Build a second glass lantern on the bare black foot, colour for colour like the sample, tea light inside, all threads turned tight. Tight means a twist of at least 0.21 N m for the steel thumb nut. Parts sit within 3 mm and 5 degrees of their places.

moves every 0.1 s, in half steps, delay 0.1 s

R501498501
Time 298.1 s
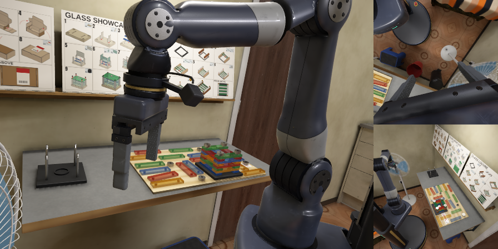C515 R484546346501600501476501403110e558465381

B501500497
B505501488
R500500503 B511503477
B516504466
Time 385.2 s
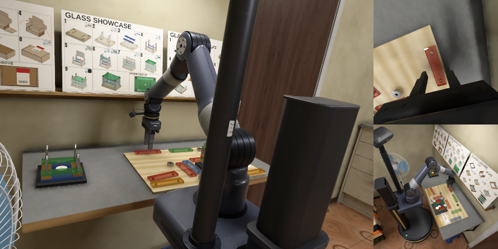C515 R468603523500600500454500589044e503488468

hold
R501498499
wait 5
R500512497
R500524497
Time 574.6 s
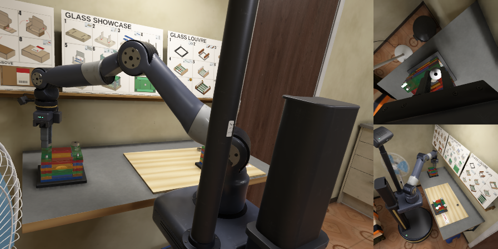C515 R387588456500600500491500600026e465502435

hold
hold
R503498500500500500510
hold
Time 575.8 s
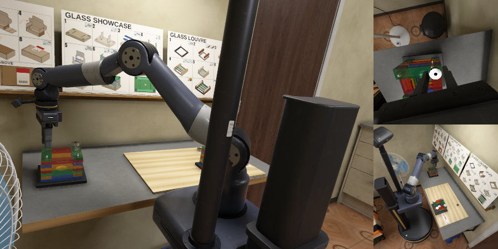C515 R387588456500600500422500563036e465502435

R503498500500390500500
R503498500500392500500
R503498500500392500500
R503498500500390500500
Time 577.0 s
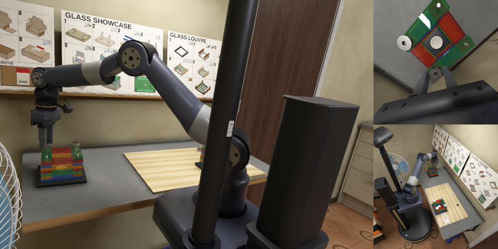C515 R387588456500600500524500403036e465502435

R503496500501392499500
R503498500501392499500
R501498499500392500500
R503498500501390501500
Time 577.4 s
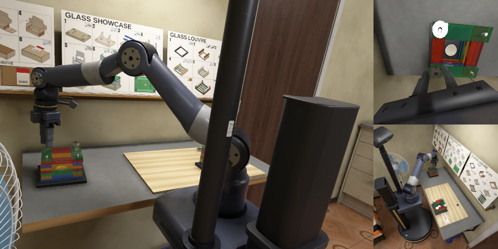C515 R387588456500600500587499452036e464502435

R503498500501390501500
R504498498500392500500
R503498500500410500500
R503498500501452501500
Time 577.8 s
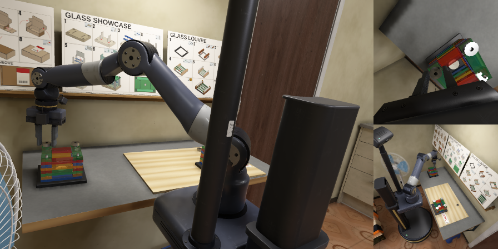C515 R387588456500600500596500527036e465502435

hold
R501498499500498500500
R501498499500500500481
R503498500
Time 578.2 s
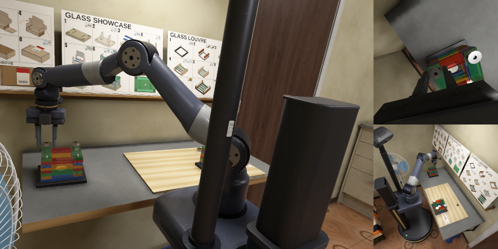C515 R387588456500600500594500533036e465501434

hold
hold
hold
hold
R501498501500518500500
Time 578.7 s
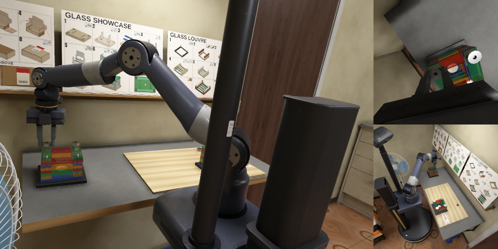C515 R387588456500600500594500533028e465501434

R503498500500560500500
R503498500500594500500
R503498500499606501500
R503498500499608501500
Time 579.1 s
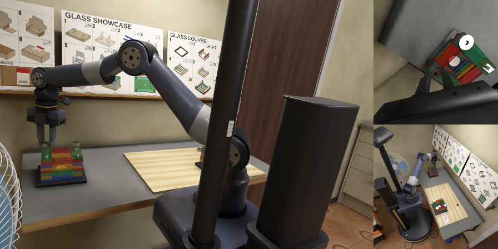C515 R387588456500600500596500473028e465501434

R503498500499608501500
R503498500499608501500
R503498500499610501500
R503498500500610500500
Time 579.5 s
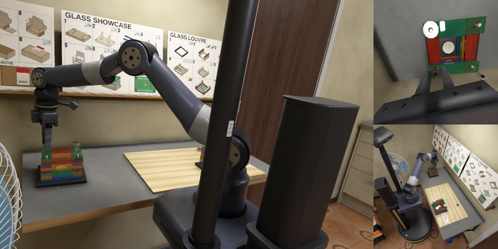C515 R387588456500600500554500416028e465501435

R503498500500610500500
R503498500499610501500
R503498500499608501500
R503498500499608501500
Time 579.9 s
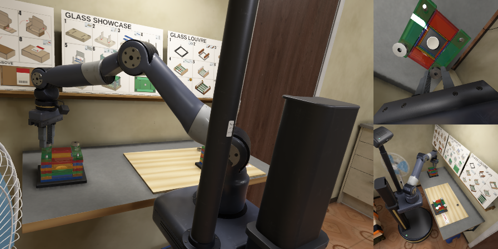C515 R387588456500600500465500406027e465501434

R501498499499610501500
R501498499499610501500
R501498499499610501500
R503498500499608501500
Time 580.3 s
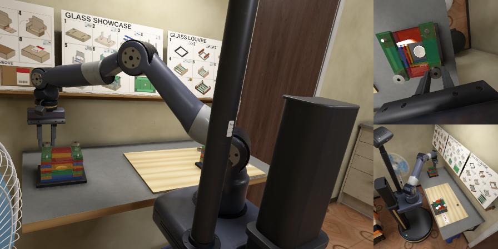C515 R387588456501600501407501463027e464502434

R503498500497610503500
R503498500497610503500
R501498499499610501500
R501498499499610501500
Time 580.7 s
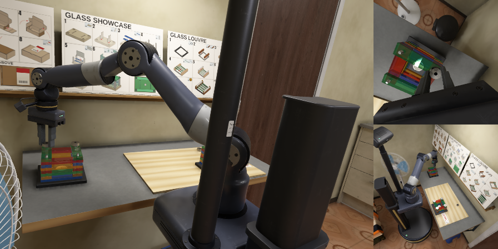C515 R387588456501600500410501544027e465502435

R501498499499608501500
R501498501500608500500
R501498501500610500500
R501498499500592500500
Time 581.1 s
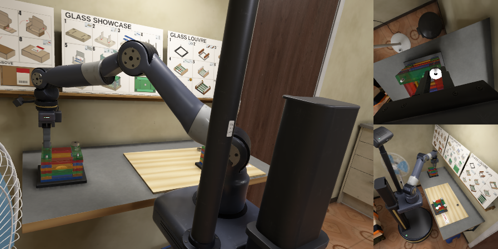C515 R387588456501600500461500592027e464502435

R501498499501550501500
hold
hold
R501498501500500500510
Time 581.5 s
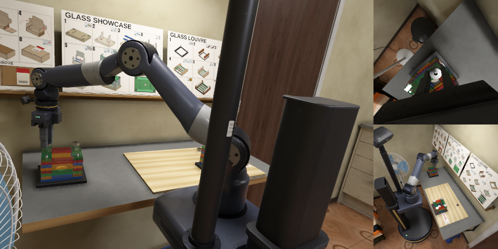C515 R387588456501600500493500600027e464502434

R501498501500500500508
R503498500
hold
R503498500501496501500
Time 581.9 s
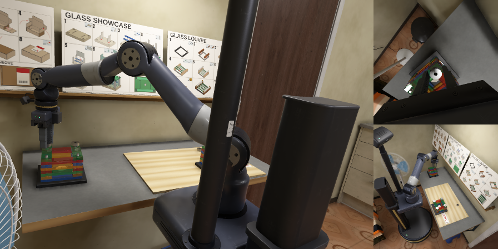C515 R387588456501600500493500600035e464502435

R503498500501462501500
R501496499500420500500
R501496499500398500500
R503498500500392500500
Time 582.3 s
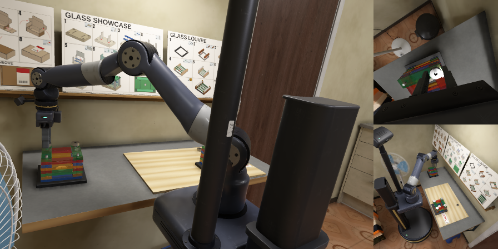C515 R387588456500600500445500584035e465502434

R503498500500390500500
R503498500500390500500
R503498500500390500500
R503498500500392500500
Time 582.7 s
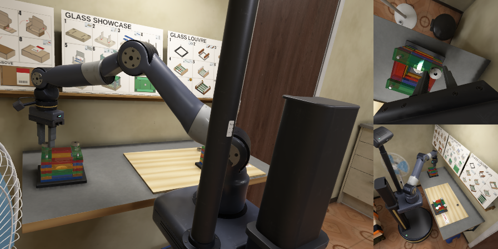C515 R387588456500600500401500516035e465502435

R503498500503390500500
R503498500503392500500
R503496500500392500500
R503498500500394500500
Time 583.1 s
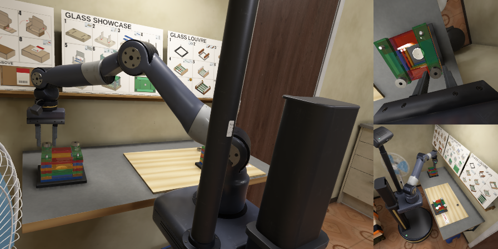C515 R387588456500600500421500438035e465501435

R503498500500428500500
hold
R503498500500496500500
R503498500500500500482
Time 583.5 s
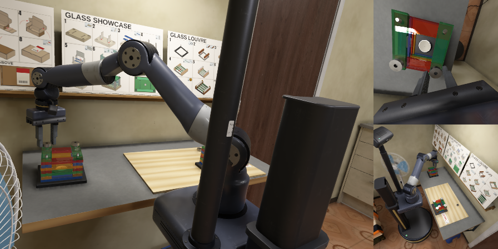C515 R387588456500600500445500416035e465501435

hold
hold
hold
R503498500500502500500
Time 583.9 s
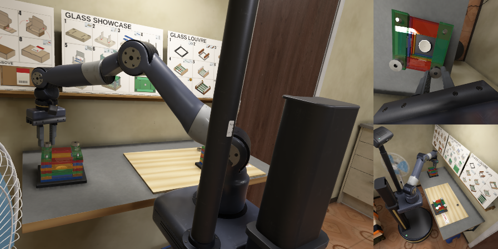C515 R387588456500600500445500416028e465501435

R503498500500536500500
R503500500500582500500
R503500500500604500500
R501500499500608500500
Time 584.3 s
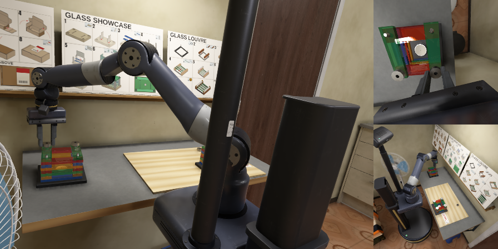C515 R387588456500600500417500445028e465502435

R501500499499610501500
R501500499499610501500
R501500499499608501500
R501500499499608501500
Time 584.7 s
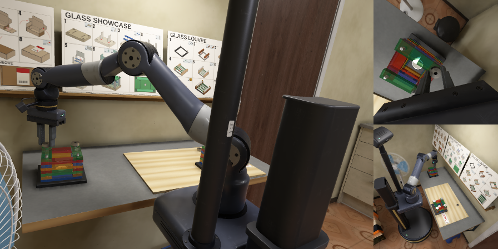C515 R387588456501600500406500534028e465502435

R501500499499608501500
R501500499499610501500
R501500499499610501500
R500500500499606501500
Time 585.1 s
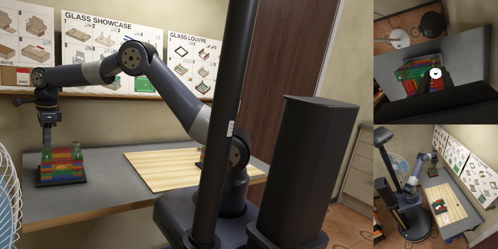C515 R387588456501600500461500592028e465502435

R500500500499572501500
R500498500500528503500
hold
hold
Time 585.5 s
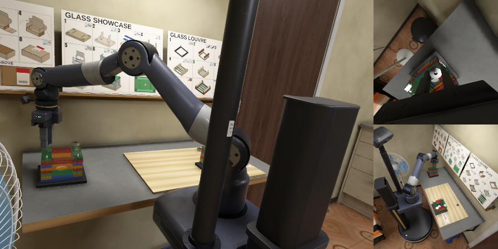C515 R387588456500600500493500600028e465502434

R500498500500498500510
R500498500500498500508
hold
hold
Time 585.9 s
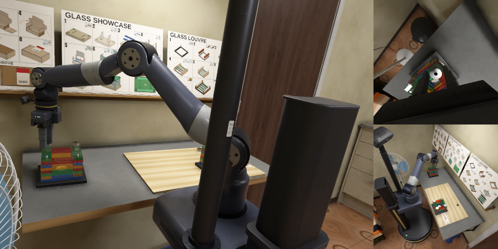C515 R387588456501600500493500600036e464502435

R503498500499498501500
R503498500500464500500
R503498500501418501500
R503498500501396501500
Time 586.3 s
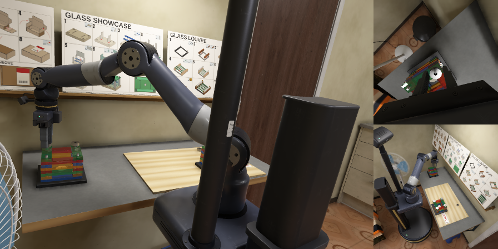C515 R387588456500600500473500596036e464502435

R503498500500392500500
R503498500501390499500
R503498500500392500500
R501498499500392500500
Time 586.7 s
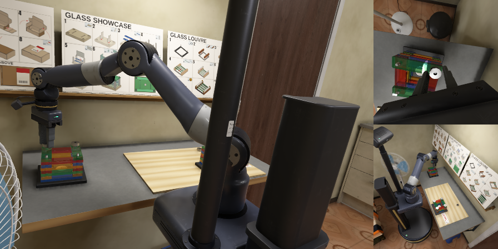C515 R387588456500600500411500546036e465502435

R503498500501390501500
R503498500501392501500
R503496500501392499500
R503498500501392499500
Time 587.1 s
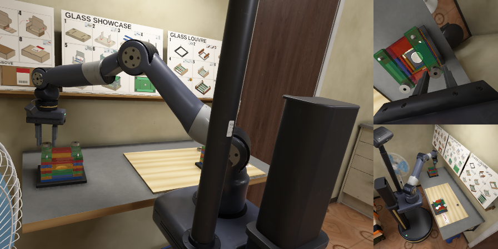C515 R387588456500600500406500465036e465501435

R501498499500390500500
R503498500500390500500
R503498500500392500500
R503498500501392499500
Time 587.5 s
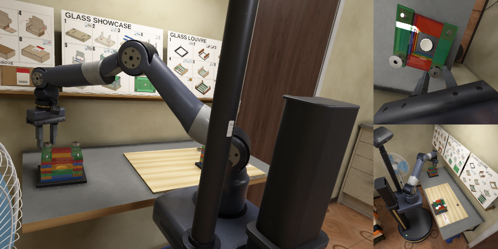C515 R387588456500600500463500407036e465502435

R503498500503392500500
R504498498501390501500
R503498500500392500500
R503498500500390500500
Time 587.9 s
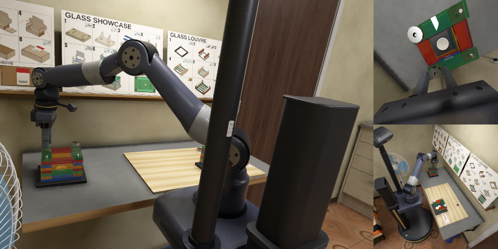C515 R387588456500600500552500415036e465501435

R501498499500392500500
R503496500503392500500
R503498500503390500500
R501498499500390500500
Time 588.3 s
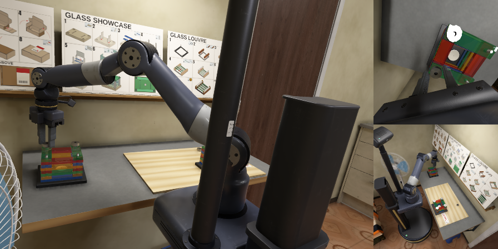C515 R387588456500600500596500470036e465501435

R501498499500394500500
R503498500500428500500
R503498500500472500500
hold
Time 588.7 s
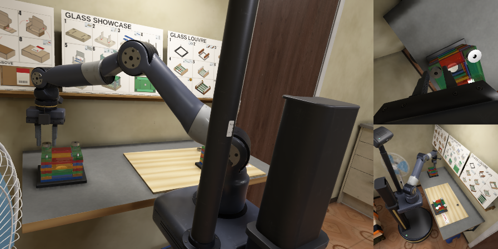C515 R387588456500600500594500533036e465502435

R503498500500500500481
hold
hold
hold
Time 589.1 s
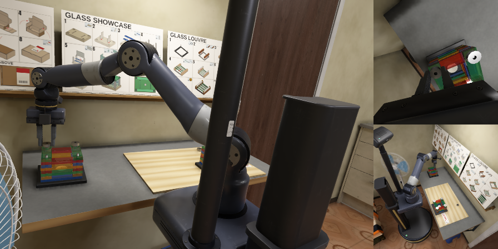C515 R387588456501600500594500533027e465502435

R501498499501504501500
R501498499501538501500
R501498499499580501500
R503498500499604501500
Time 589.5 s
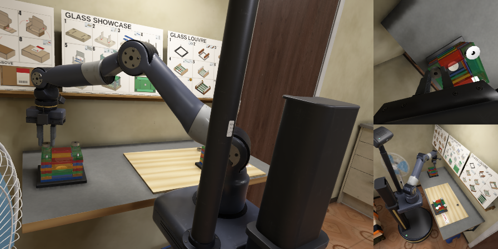C515 R387588456500600500600500504026e465502434

R503498500499608501500
R501498499499610501500
R501498499499608501500
R501498499499608501500
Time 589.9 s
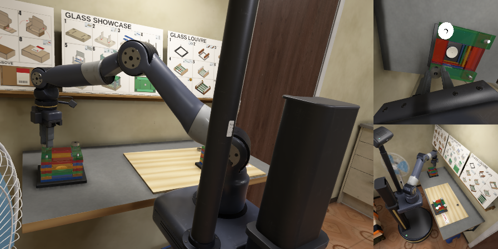C515 R387588456501600500577500436026e465502434

R501498499499608501500
R500498500499610501500
R500498500500608503500
R500498500500586503500
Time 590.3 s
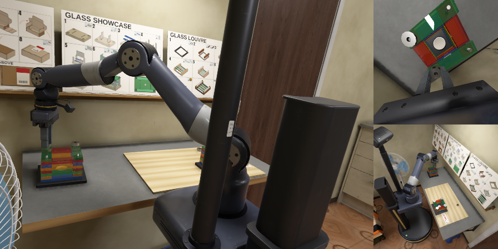C515 R387588456501600500496500400026e464502434

R500498500499556501500
R503498500500482500500
hold
hold
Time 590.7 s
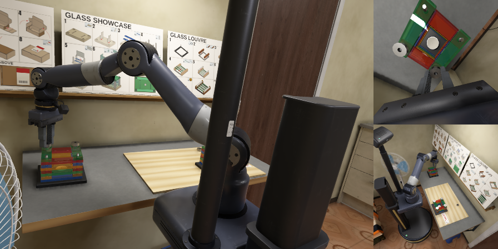C515 R387588456501600500489500401026e464502435

hold
hold
R503498500500498500512
hold
hold
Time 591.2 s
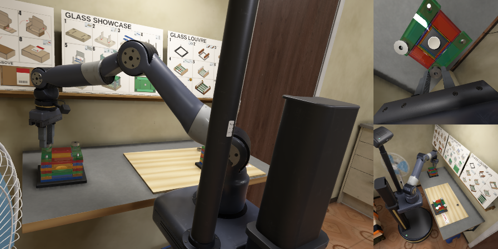C515 R387588456501600500490500400034e464502434

hold
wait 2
R504482501
R510468504
R532466519500496500500
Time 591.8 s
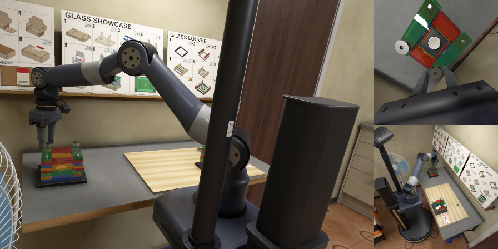C515 R387587456501600500491500400038e465501434

R556474536500490500500
R577482550500486500500
R585490555500482500505
R588494558500478500500
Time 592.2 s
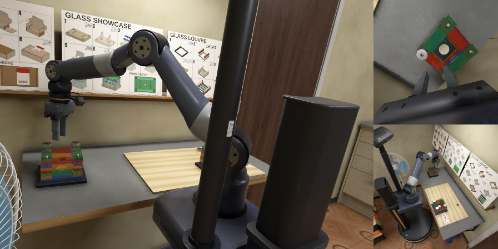C515 R400581465501600500499500400039e476490438

R588498558501478499500
R588502558501480499500
R588502558500480500500
R590504559500478500500
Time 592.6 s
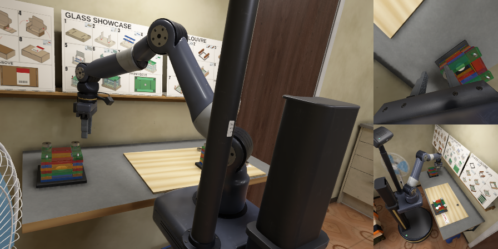C515 R419581478500600500515500401043e487482442

R588506558501478499500
R587506557501480499500
R588506558501480499500
R590508559501480499500
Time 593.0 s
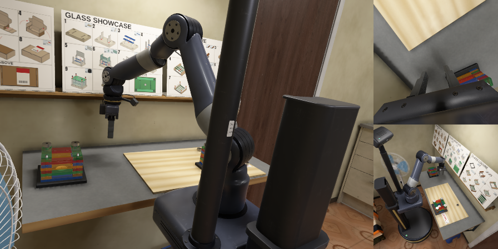C515 R436582489500600500530500404043e494479446

R588508558500480500500
R587510557500478500500
R587510557501478499500
R587510557503480500500
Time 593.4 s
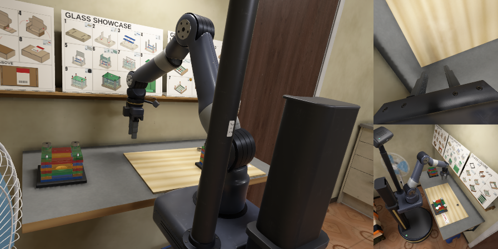C515 R455585501500600500545500411043e503477451

R587512557500480500500
R588514558500480500500
R587514557501480499500
R587514557501478499500
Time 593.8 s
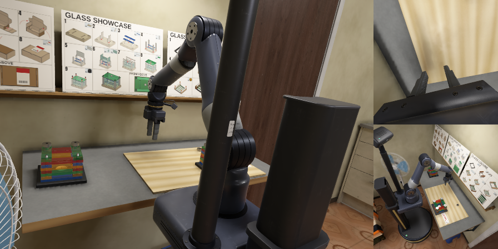C515 R474588514500600500558500419043e510477457

R587514557501478499500
R587516557501480499500
R587516557501480499500
R587518557500480500500
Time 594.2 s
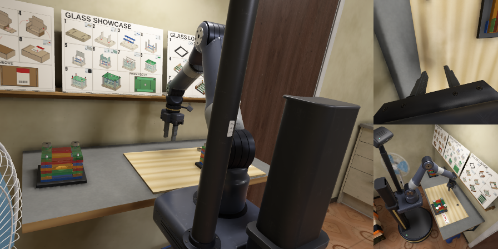C515 R496592528500600500572500431043e519480466

R584518557500480500500
R587520557501480499500
R585522555501480499500
R584524554501480499500
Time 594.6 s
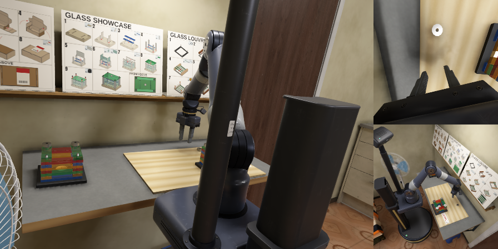C515 R515596540500600500582500443043e527486476

R577524550501482499500
R561518538500488500500
R540512524
R519506512501498499500
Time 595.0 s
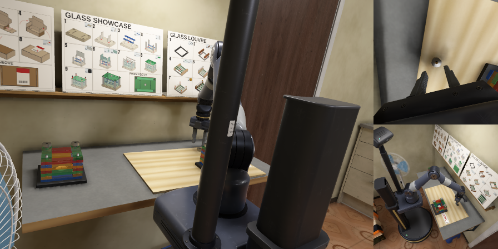C515 R529601550499600499588500452043e533492482

hold
hold
R500498497
hold
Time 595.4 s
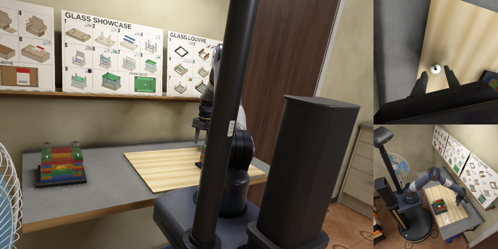C515 R531602551500600500588500453043e533493483

hold
hold
R500500497
hold
R500498497
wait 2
R499510499
R497520497
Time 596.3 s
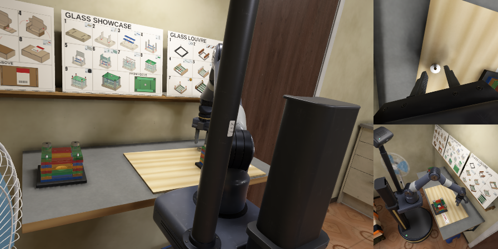C515 R531602551500600500588500453043e533492482

R499528499
R499530499
R500522500
R501510499
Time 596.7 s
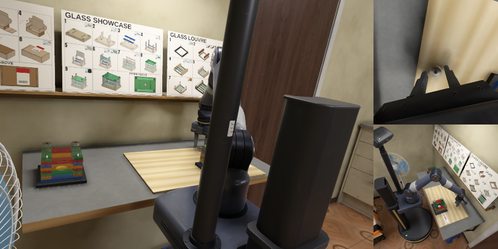C515 R530609551500600500588500453043e533496485

hold
hold
R500498497501500501475
hold
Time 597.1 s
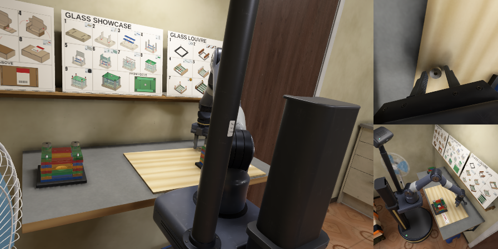C515 R530609551500600500588500453041e533496485

hold
hold
hold
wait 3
R500480500
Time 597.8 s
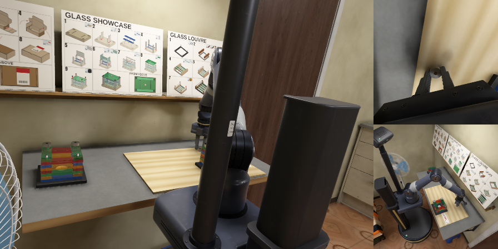C515 R530609551500600500588501453027e533496485

R497464497
R479460478500496500500
R459464459499490499500
R440468441499480499500
